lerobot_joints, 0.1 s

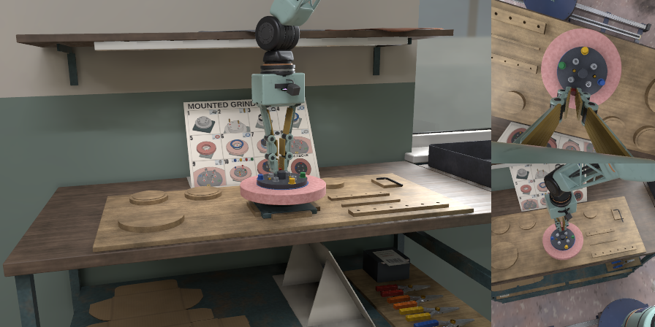R joints -32 32 108 0 40 -155, 639 382 117, 0 0 -100, -12 99 0, 12. Torso joints 25. Base. Camera -510 732 381, 95 -21 -21, -23 -97 -3
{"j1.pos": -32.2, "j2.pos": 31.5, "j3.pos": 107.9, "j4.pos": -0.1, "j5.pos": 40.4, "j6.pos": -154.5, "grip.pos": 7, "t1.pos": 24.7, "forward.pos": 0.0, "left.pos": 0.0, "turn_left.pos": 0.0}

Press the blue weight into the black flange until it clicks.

{"j1.pos": -32.2, "j2.pos": 31.5, "j3.pos": 107.9, "j4.pos": -0.1, "j5.pos": 40.4, "j6.pos": -154.5, "grip.pos": 16, "t1.pos": 24.7, "forward.pos": 0.0, "left.pos": 0.1, "turn_left.pos": 0.0}
